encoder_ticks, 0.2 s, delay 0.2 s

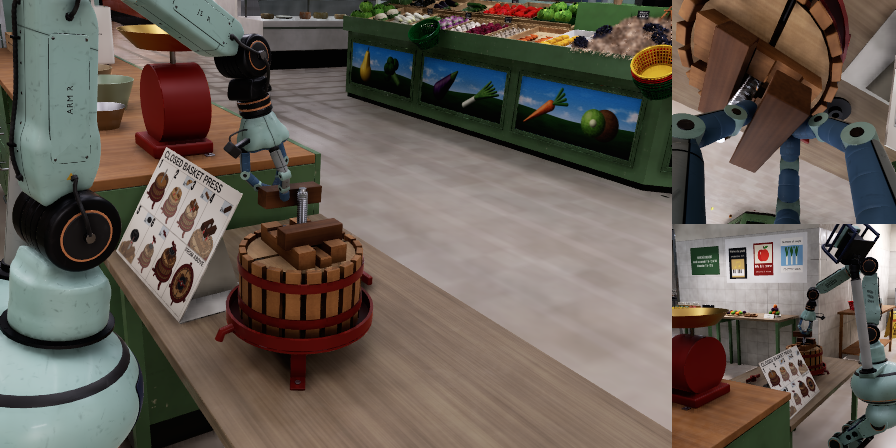R joints -22 -13 125 -14 47 -65, 335 100 316, 24 -3 -97, -8 100 -5, 23, tips 0 -34 147, 9 10 141, -6 10 142. Torso joints 211. Base. Camera -83 -974 701, 42 83 -37, 90 -44 4
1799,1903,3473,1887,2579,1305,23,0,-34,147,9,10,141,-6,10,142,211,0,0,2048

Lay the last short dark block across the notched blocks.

1807,1934,3512,1874,2510,1322,8,0,-8,136,10,-6,137,-7,-9,137,211,0,0,2048
